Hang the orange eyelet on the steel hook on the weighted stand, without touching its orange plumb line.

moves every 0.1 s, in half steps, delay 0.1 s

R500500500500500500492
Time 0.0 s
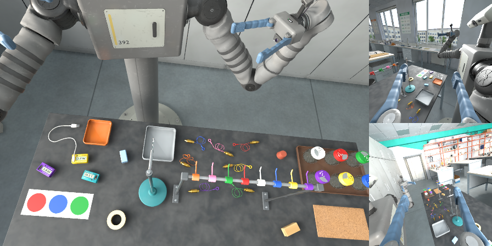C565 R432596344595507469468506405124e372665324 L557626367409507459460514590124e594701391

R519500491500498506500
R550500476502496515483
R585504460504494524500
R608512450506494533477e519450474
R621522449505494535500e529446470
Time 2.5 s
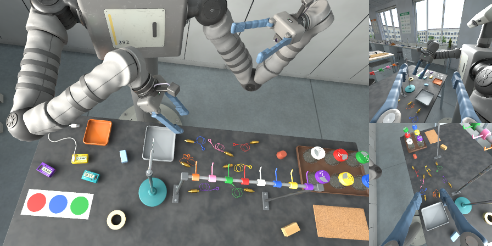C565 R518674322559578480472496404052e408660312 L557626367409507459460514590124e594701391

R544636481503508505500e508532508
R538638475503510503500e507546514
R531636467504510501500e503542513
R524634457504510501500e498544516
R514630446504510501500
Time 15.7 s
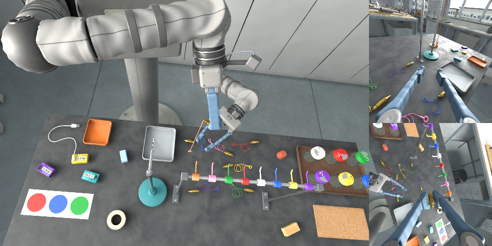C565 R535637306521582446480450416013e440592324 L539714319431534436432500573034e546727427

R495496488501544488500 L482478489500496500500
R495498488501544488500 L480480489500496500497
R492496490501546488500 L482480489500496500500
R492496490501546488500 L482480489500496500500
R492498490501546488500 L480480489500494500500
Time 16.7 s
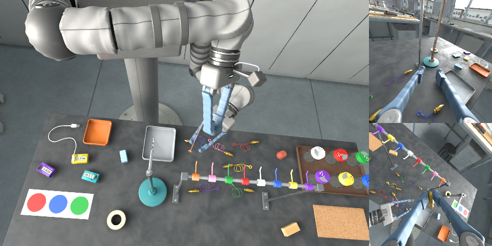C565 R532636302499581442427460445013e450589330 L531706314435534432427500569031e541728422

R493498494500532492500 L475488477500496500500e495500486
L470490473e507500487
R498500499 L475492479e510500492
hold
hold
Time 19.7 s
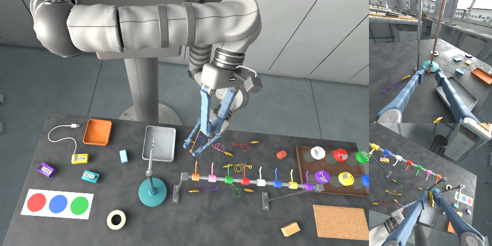C565 R531636301492582443415465461013e453589332 L526703309436534431426500568028e541728419

L507498496500518500500
hold
hold
hold
hold
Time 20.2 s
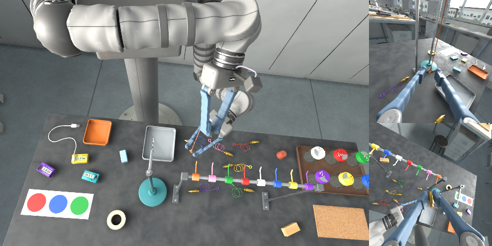C565 R531636301492582443415465461013e453589332 L526703309431534436432500573024e547727416

L500500500500500500486
hold
hold
hold
hold
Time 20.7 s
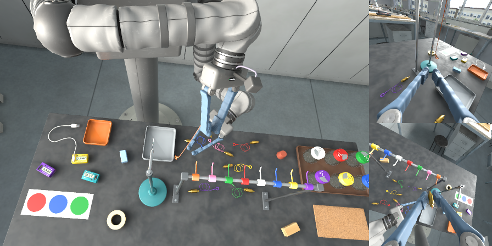C565 R531636301492582443415465461013e453589332 L526703309431534436432500573009e547727416

hold
hold
hold
hold
hold
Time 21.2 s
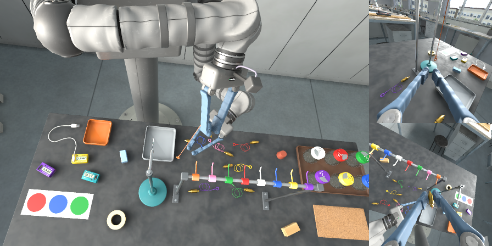C565 R531636301492582443415465461013e453589332 L526703309431534436432500573009e547727416

hold
L500500500500500500522
hold
hold
hold
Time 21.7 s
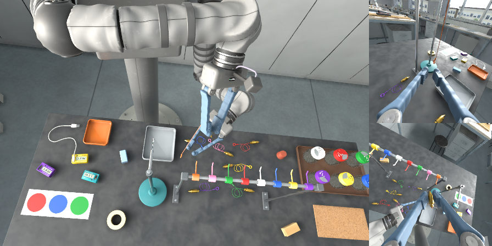C565 R531636301492582443415465461013e453589332 L526703309431534436432500573031e547727416

hold
hold
hold
hold
hold
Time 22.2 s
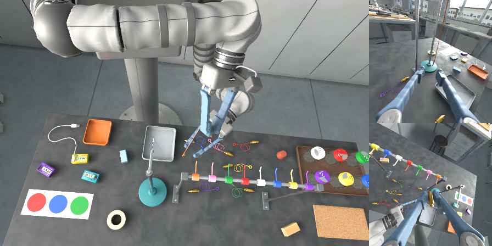C565 R531636301492582443415465461013e453589332 L526703309431534436432500573031e547727416

hold
hold
hold
hold
hold
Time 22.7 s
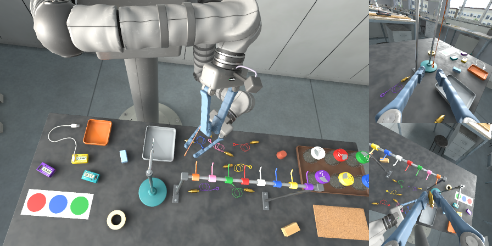C565 R531636301492582443415465461013e453589332 L526703309431534436432500573031e547727416

hold
hold
hold
hold
hold
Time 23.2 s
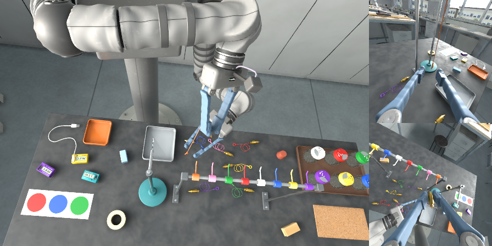C565 R531636301492582443415465461013e453589332 L526703309431534436432500573031e547727416

hold
hold
hold
hold
hold
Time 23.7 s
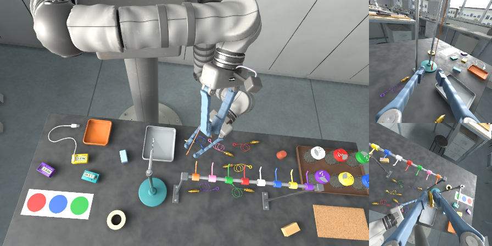C565 R531636301492582443415465461013e453589332 L526703309431534436432500573031e547727416

hold
hold
hold
hold
hold
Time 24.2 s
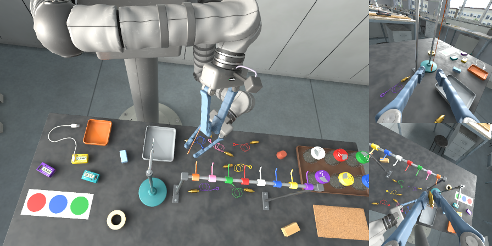C565 R531636301492582443415465461013e453589332 L526703309431534436432500573031e547727416

hold
hold
hold
hold
hold
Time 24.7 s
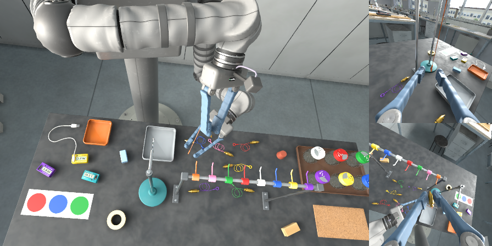C565 R531636301492582443415465461013e453589332 L526703309431534436432500573031e547727416

hold
hold
hold
hold
hold
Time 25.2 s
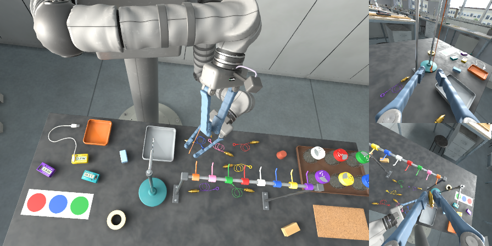C565 R531636301492582443415465461013e453589332 L526703309431534436432500573031e547727416

hold
hold
hold
hold
hold
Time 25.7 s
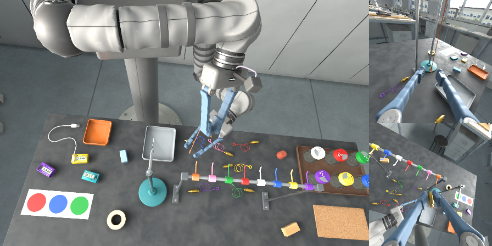C565 R531636301492582443415465461013e453589332 L526703309431534436432500573031e547727416

hold
hold
hold
hold
hold
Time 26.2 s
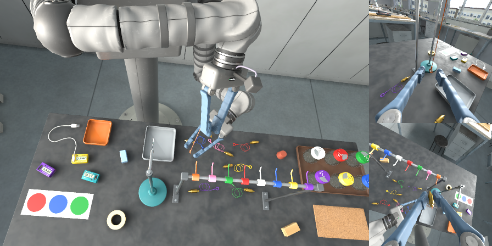C565 R531636301492582443415465461013e453589332 L526703309431534436432500573031e547727416

hold
hold
hold
hold
hold
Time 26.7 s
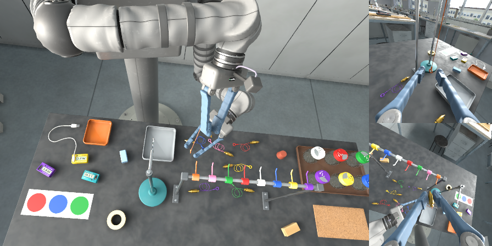C565 R531636301492582443415465461013e453589332 L526703309431534436432500573031e547727416

hold
hold
hold
hold
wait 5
L498502501500514500500
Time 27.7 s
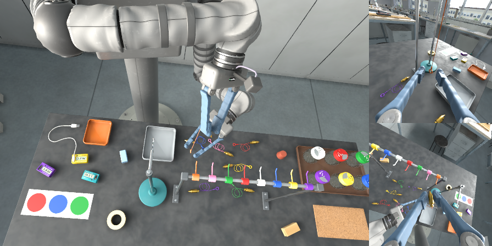C565 R531636301492582443415465461013e453589332 L526703309431534436432500573031e547727416

L498502501500530500500
L500502500500542500500
L500500500500548500500e586474442
L499500502500548500500
L499498502500548500500
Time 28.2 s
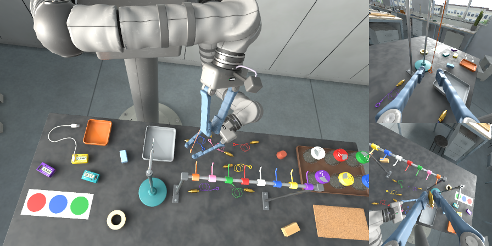C565 R531636301492582443415465461013e453589332 L526704309417534456453500588031e561724407

L499500502502548501500
L501500502502548501500
L502500501500548500500
L501500502500548500497e562450431
L500500500500546500500e551452433
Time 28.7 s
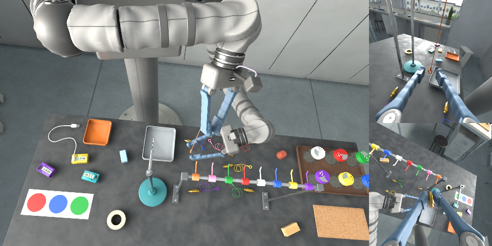C565 R531636301492582443415464461013e453589332 L526704309407534486485500599031e576715394

L498500499500540500500
L498500499500528500500
L500500500
hold
hold
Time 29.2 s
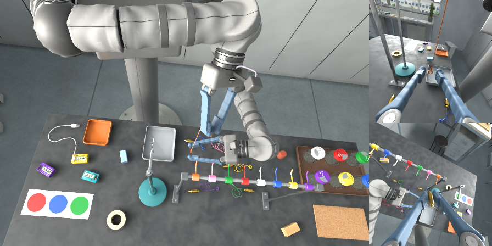C565 R531636301492582443415465461013e453589332 L525704309406534504504500600028e582709386

hold
hold
hold
hold
hold
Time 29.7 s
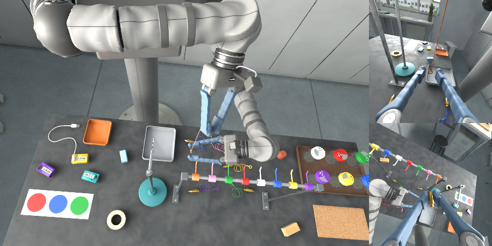C565 R531636301492582443415465461013e453589332 L526704309406534504504500600028e582709386

hold
hold
hold
hold
hold
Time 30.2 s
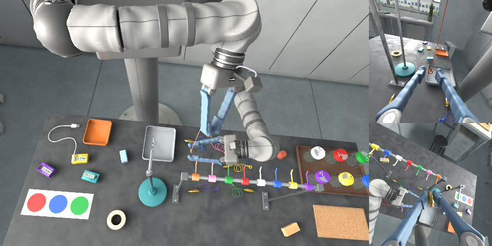C565 R531636301492582443415465461013e453589332 L526704309406534504504500600028e582709386

hold
hold
L500500500500486500496
L500502500500470500500
L502502501500458500500
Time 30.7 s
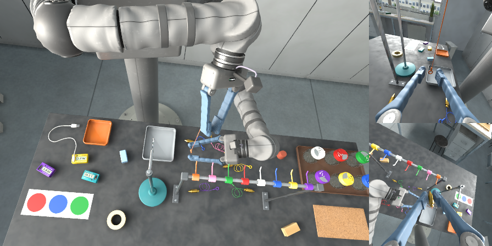C565 R531636301492582443415465461013e453589332 L525704309406534498498500600028e580711388

L504500501500456500500e448550565
L504500499500468500500
hold
hold
hold
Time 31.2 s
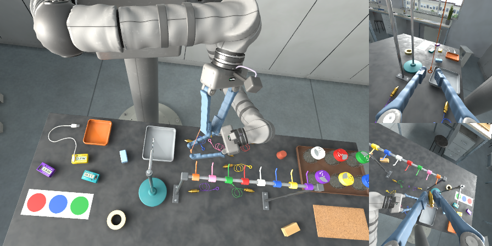C565 R531636301492582443415465461013e453589331 L526704309408534479478500598024e573717397

hold
L500500500500500500486
hold
hold
hold
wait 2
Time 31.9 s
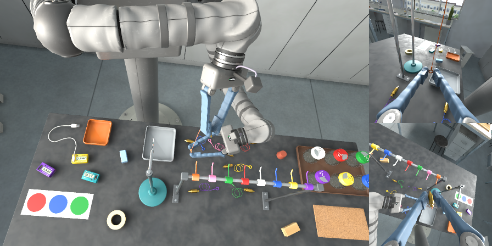C565 R531636301492582443415465461013e453589332 L526704309408534479478500598013e573717397

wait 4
R482484497500492500500 L498482499501496496500
R463468492499484502500e447488482 L496462501504492493500
R434450485497472503500 L487440501507484483500
R415444478497466505500 L481428503510476476500
R404442473497462505500 L472420503514470469500e516480457
R397444467497460505500 L468418504515468467500
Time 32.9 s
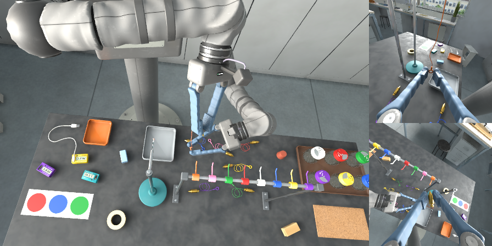C565 R521629298500581441423462449013e436585327 L524695309415544473469499595013e575715393

R395454452497460505500 L464418503515468467500e542450428
R397462436497460505500 L462422504513468468500e562428421
R403470423496460507500 L457424505514468471500e571406411
R412472419496458507500 L453424506513466474500e570388400
R428468429496458507500 L451424506513462481500e555378393
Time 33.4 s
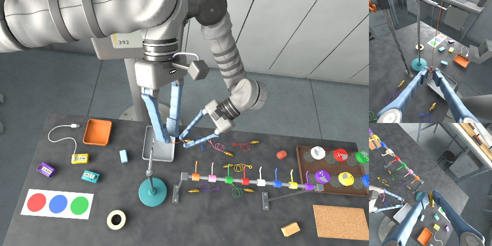C565 R500620287513580441442458430013e408588323 L516679310435565461448499585013e586701376

R443462442497458505500 L451424506512456487500e539368390
R452454454495458505500 L451424506513454489500e523358388
R456450462495458505500 L450424503513452491500e507344386
R454448469495458505500 L448424501512452493500e491328386
R451448473495458505500 L447424498510454492500e474320394
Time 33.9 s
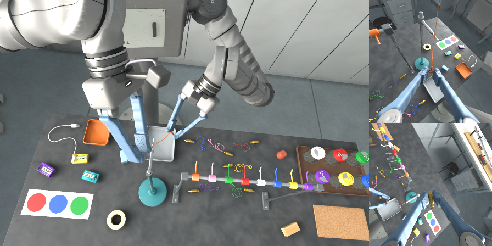C565 R489612276527579445466454418013e394591323 L506664311456575451425499566013e591671353

R446448471495458505500 L448424493510456492500e460318409
R442452468497458505500 L451430483510460492500e453328426
R451472460497460505500 L461452467507472496500e462372455
R462492455497466503500 L474476458e479424478
R477506463497478503500 L487492463
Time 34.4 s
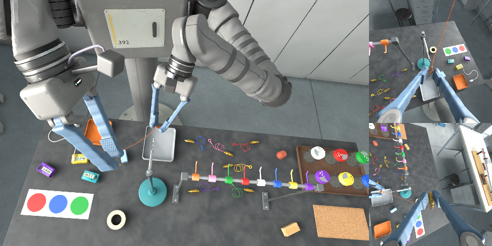C565 R479603271538579452490451413013e386593325 L497651309474581447410500544013e584644340

R490506477498488501500
hold
hold
hold
hold
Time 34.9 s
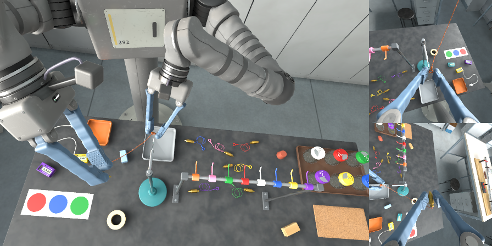C565 R477604266542579455500450413013e384595324 L495650304475581447409500542013e583640339

hold
hold
hold
hold
R501506496 L501506496
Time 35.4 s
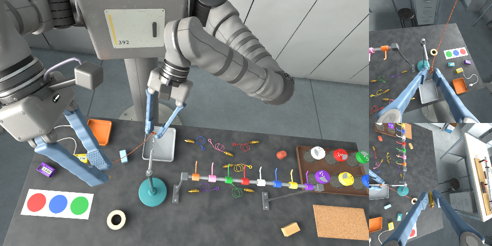C565 R477604266542579455500450413013e384595324 L495650304475581447409500542013e583640339

R502512492 L502512492e507498504
R501516488 L501516488e509496506
R501516488 L501516488e509494506
R499514487 L499514487500500500500e507496504
R499514487 L499516487e507496504
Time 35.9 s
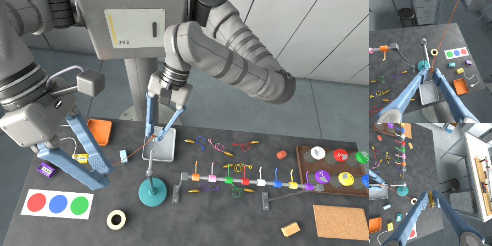C565 R477606264542579455500450413013e384597324 L495652303475581447409500542013e585640340

R499514487 L499514487e507496504
R499512489 L499512487e507494504
R499510489 L499510487e507492504
R499506487 L499506487e505490503
R500504485 L499504487e505488503
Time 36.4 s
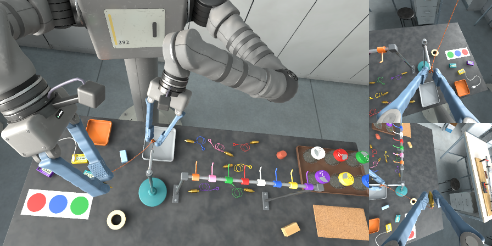C565 R477609262542579455500450413013e384599323 L495655300475581447409500542013e586638341

R500502485 L499502487e503488503
Le503490503
L500502494
hold
L501500498
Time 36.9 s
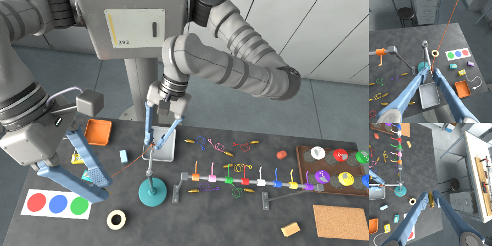C565 R477609260542579455500450413013e384599322 L495656298475581447409500542013e587637342

hold
hold
L500500500500500500513
hold
hold
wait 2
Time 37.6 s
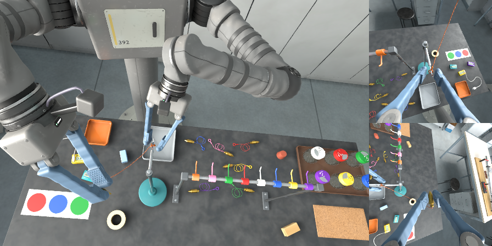C565 R477609260542579455500450413013e384599322 L495656298475581447409500542026e587637342

hold
R494494513500498500500 L504490509
R485488535500494500500 L512472524
R470480567499488498500 L531452539500504500507
R459480595497484497500 L554438547501514498500
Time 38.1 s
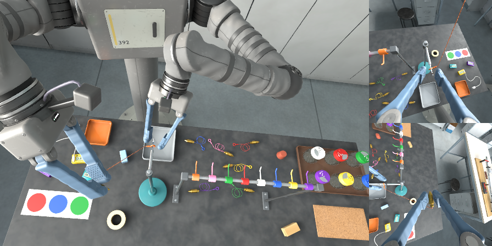C565 R475608264543578455502450414013e381599324 L497652301475581447409500542026e589634343

R450486613497480495500 L575434547502524499515
R445498624497478495500 L587436539502534499500
R440516627499478496500 L587444531502534499506
R438534624499478498500 L577456522502532499500
R436550618499476498500 L556468515502524499500
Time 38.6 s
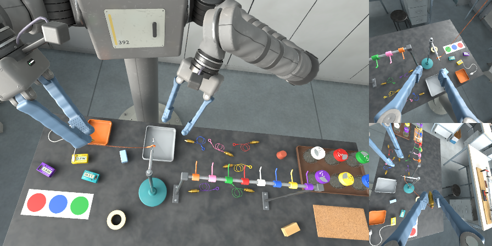C565 R464608288552575459512446417013e362604332 L512640308466582453419500559046e603632356

R432564608499476496500 L533482509
R433576598499474498500
R436586587496470499500
R443590574491466502500 L502500499500500500500
R450594563484462504500
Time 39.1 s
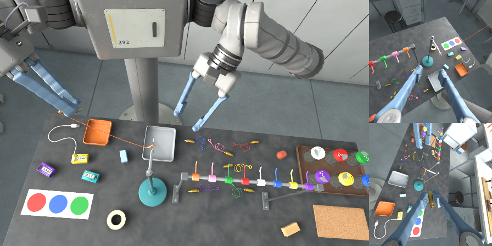C565 R451622307560573466526443422013e343619346 L516638309463582456423500564046e606632359

R457596553480458505500
R463598546478458507500
R469602539478458507500
R475604533478458507500
R478606527476458504500
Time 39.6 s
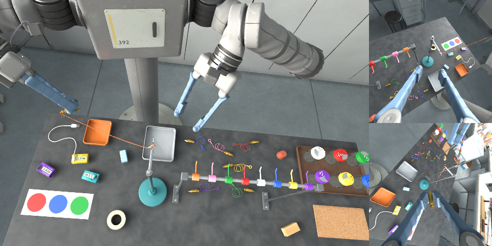C565 R444642316566570473548434442013e331631364 L517638309463582456423500564046e606632359

R484606521476458504500
R490608516474458504500
R497608512474458504500
R504608507472458503500
R509608504473460501500
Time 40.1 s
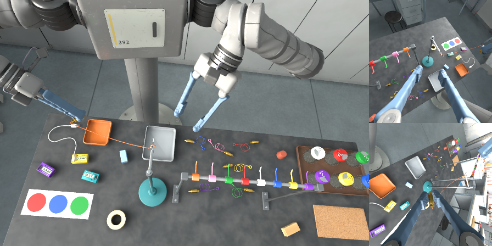C565 R442664319571568482562427471013e327635376 L517638309463582456423500564046e606632359

R516606500473460501500
R522604495473460501500
R527602491473460501500
R534600488473460499500
R543600485471462501500
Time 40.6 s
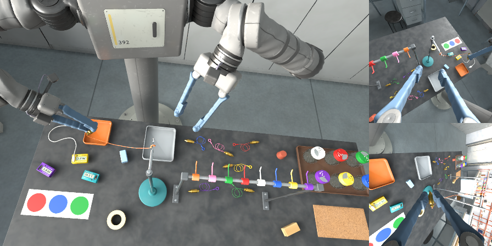C565 R447685318575565490566425504013e328641371 L517638309463582456423500564046e606632359

R555602479469464500500e533546428
R569604475467466502500
R580602469464468503500
R592600466464470503500
R597598463462470504500
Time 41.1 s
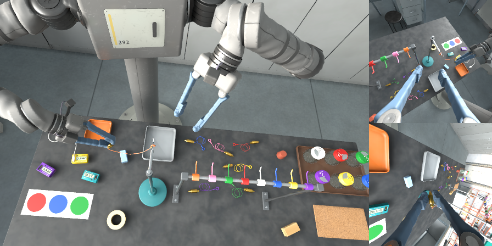C565 R461706313577564494561430537013e337652354 L517638309463582456423500564046e606632359

R601592462464470503500
R606584460464472503500
R610572461468476502500
R612558461472482503500
R604542467481488501500
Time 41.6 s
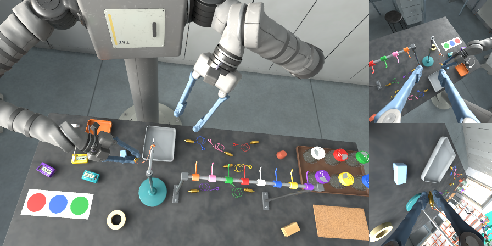C565 R482722305577564495552442563013e355665337 L517638309463582456423500564046e606632359

R590528474489494501500
R565518482
R538508489
R516502494
hold
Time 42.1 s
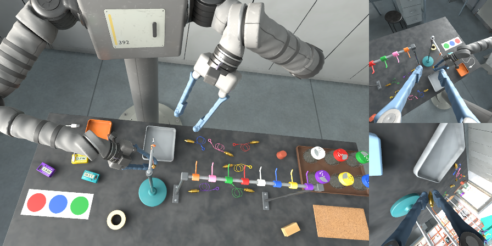C565 R494726302576564494551446567013e366670330 L517638309463582456423500564046e606632359

hold
hold
R500500500500500500528
hold
hold
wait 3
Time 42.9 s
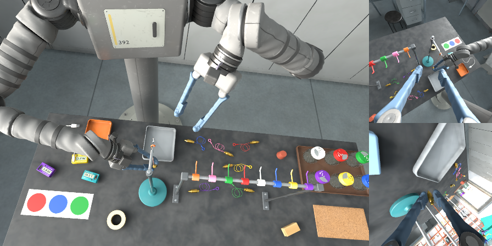C565 R494726302576564494551446567038e366670330 L517638309463582456423500564046e606632359

R496496499
R481482503
R463462509
R443438518500502506500
R435420528501506513500
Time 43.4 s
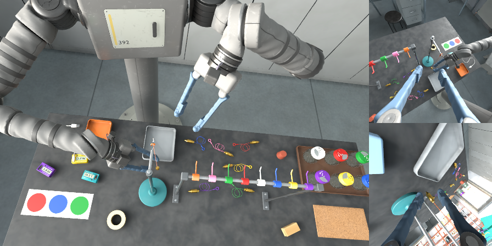C565 R492724302576564494551446567041e364668331 L517638309463582456423500564046e606632359

R432410540503508521500
R434406545503510528500
R443414545505510528500
R454426542504510526500
R470452529
